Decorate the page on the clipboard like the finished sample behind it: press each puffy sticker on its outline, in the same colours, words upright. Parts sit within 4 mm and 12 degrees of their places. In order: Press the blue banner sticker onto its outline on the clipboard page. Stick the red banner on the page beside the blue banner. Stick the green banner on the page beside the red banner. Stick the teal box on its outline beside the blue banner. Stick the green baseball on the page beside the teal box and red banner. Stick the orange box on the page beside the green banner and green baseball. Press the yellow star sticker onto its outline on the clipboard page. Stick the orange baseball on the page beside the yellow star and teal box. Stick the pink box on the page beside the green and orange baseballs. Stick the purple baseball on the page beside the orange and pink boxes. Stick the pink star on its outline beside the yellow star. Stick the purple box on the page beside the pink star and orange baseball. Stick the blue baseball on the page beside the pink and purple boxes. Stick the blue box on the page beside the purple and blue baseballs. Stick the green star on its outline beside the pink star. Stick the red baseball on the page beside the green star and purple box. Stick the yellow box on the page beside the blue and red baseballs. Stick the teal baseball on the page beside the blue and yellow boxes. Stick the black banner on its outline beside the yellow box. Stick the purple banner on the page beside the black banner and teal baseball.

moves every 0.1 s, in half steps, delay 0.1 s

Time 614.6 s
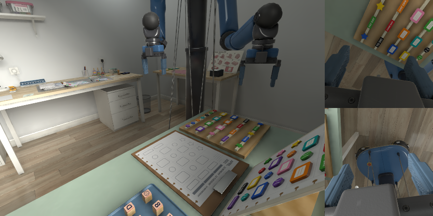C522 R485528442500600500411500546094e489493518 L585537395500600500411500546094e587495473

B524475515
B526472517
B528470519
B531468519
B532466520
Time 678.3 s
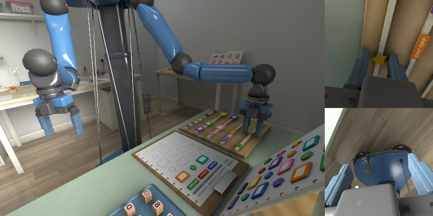C522 R411561361500600500400500505094e383526432 L581583379500600500432500573034e519517429

hold
hold
L500498500
L500488500
L496476499
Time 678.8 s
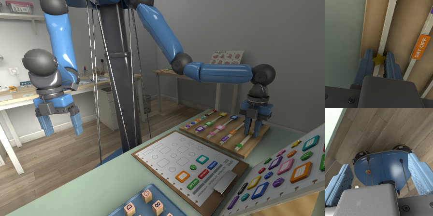C522 R411561361500600500400500505094e383526432 L581583379500600500432500573022e519517429

L479472494
L455472490
L432480484
L414490478
L407498477
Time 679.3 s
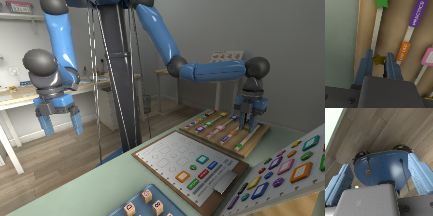C522 R411561361500600500400500505094e383526432 L572576377500600500432500573022e513521431

L405500477
L405500477
L407502477
L407506477
L409512477
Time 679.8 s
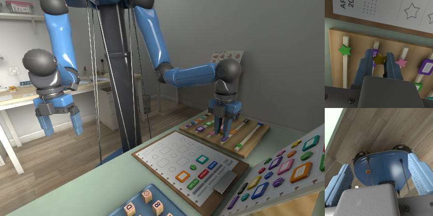C522 R411561361500600500400500505094e383526432 L546576370500600500432500573022e498527434

L424518480
L442520485
L467512492
L490504498
hold
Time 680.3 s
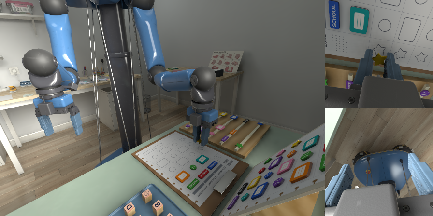C522 R411561361500600500400500505094e383526432 L528580366500600500432500573022e491529436

hold
hold
hold
L500518498
L500534498500502500500
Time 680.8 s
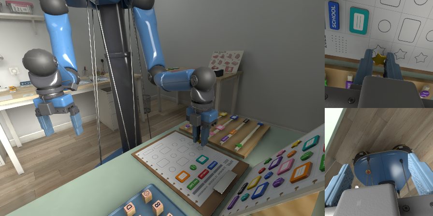C522 R411561361500600500400500505094e383526432 L528581366500600500432500573022e491529436

L500528500
L500514500500500500510
L500504500500500500509
hold
hold
hold
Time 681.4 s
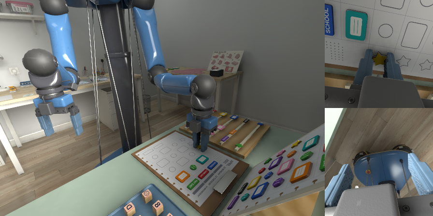C522 R411561361500600500400500505094e383526432 L528586366500600500433500574022e491529436

hold
hold
hold
hold
L500496500
L500492500
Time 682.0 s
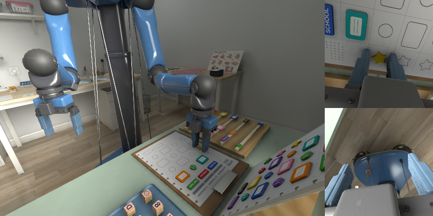C522 R411561361500600500400500505094e383526432 L528586366500600500433500574031e491529436

L500492500
hold
hold
L500500500500500500476
hold
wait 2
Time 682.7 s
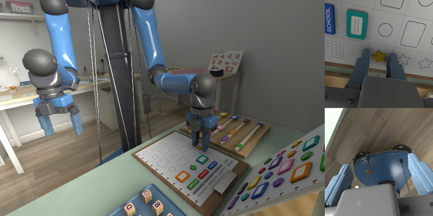C522 R411561361500600500400500505094e383526432 L528585366500600500433500574030e491529436

hold
hold
hold
L500500502
L500502502
L500504500
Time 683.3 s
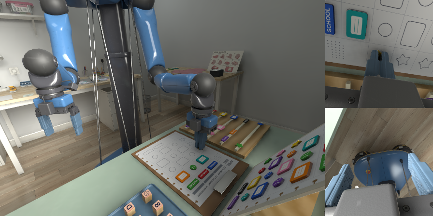C522 R411561361500600500400500505094e383526432 L528585366500600500433500574004e491529436

L500504500
hold
L500502500
hold
L500504500
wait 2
L500468500
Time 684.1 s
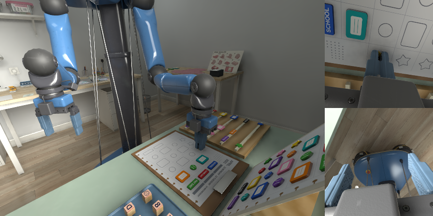C522 R411561361500600500400500505094e383526432 L528586366500600500433500574004e491529436

L501436504500500500526
L503448527
L508480554
L512496581
L517498597
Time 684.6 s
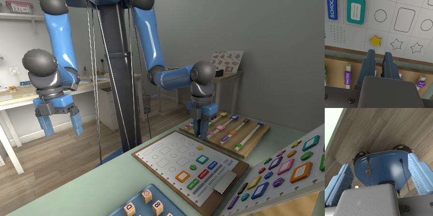C522 R411562361500600500400500505094e383526432 L529576371500600500433500574023e490531440

L518500605
L516500604
L516500602
L516500601
L515500586
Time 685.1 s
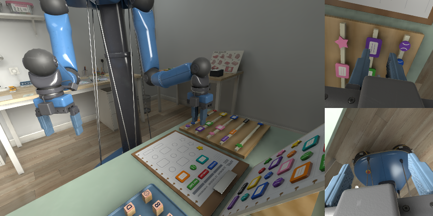C522 R411561361500600500400500505094e383526432 L534576402500600500433500574030e479535460

L512500569
L507500540
hold
hold
hold
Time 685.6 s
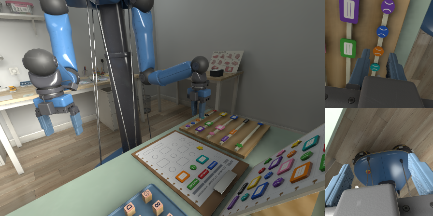C522 R411561361500600500400500505094e383526432 L536576414500600500433500574030e476535464

L500518500
L502532502
L500532502
L500524500
hold
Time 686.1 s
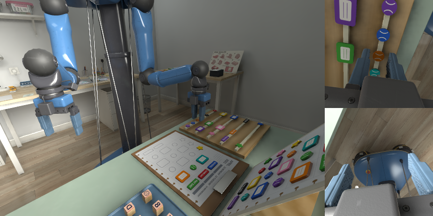C522 R411561361500600500400500505094e383526432 L536581414500600500433500574030e475535464

L500502500
L500500500500500498470
hold
hold
hold
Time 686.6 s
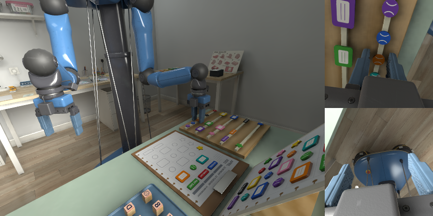C522 R411561361500600500400500505094e383526432 L536583414501600500433500574030e475535465

hold
hold
L500498500
L500488500
L499476496
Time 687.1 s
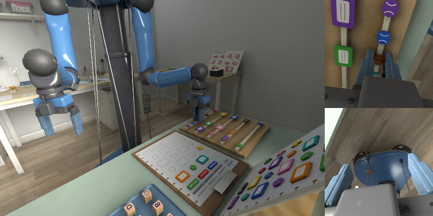C522 R411561361500600500400500505094e383526432 L536583414500600501433500574018e475535465

L494472479
L486472455
L478480429
L474492410
L471498401
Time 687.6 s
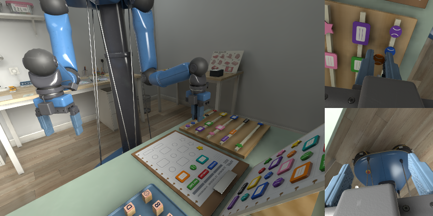C522 R411561361500600500400500505094e383526432 L532576399501600501433500574018e481534458

L469498399
L469498401
L469500401498500502500
L471506401
L472510406
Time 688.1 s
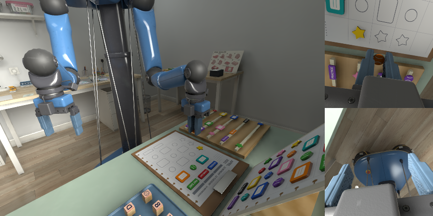C522 R411561361500600500400500505094e383526432 L523577372500600501433500574018e487531442

L476516418
L481520438
L490514466
hold
hold
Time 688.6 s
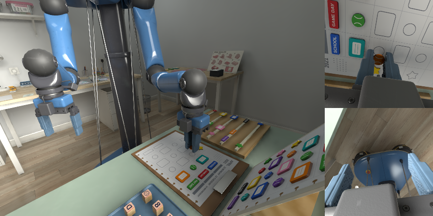C522 R411562361500600500400500505094e383526432 L519581358500600500433500574018e489528432

hold
hold
hold
L498518500
L498534500
L500528500
